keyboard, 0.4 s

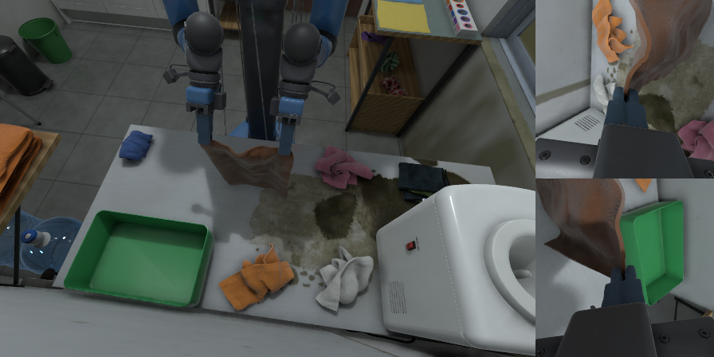R -142 496 363, -9 83 -56, -15 -56 -81, 3. L 52 495 335, -10 82 -56, 15 57 81, 4. Base. Camera 1540, 2 89 46, 100 -2 0

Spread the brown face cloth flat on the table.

R> a76 r29 s12 k3 q2 j1 z2 L> a74 r29 s12 k3 q2 j1 z2
